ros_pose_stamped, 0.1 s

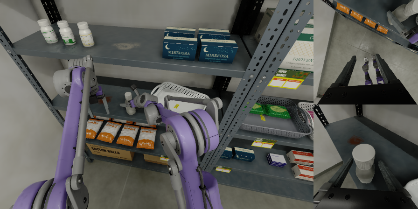R 667 -268 75, 80 15 -59, 11 -99 -10, 80. L 563 -86 185, 0 0 -100, -25 -97 0, 60. Camera 26 -45 712, 59 -39 -71, -56 -83 0
right_pose: {position: {x: 0.6674, y: -0.2681, z: 0.0747}, orientation: {x: -0.890, y: -0.026, z: -0.450, w: 0.070}}
right_gripper: {position: 0.0800}
left_pose: {position: {x: 0.5629, y: -0.0864, z: 0.1848}, orientation: {x: -0.992, y: 0.127, z: 0.000, w: 0.001}}
left_gripper: {position: 0.0604}

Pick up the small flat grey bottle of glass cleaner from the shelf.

right_pose: {position: {x: 0.6673, y: -0.2684, z: 0.0712}, orientation: {x: -0.854, y: -0.030, z: -0.516, w: 0.062}}
left_pose: {position: {x: 0.5629, y: -0.0867, z: 0.1848}, orientation: {x: -0.992, y: 0.127, z: 0.000, w: 0.001}}
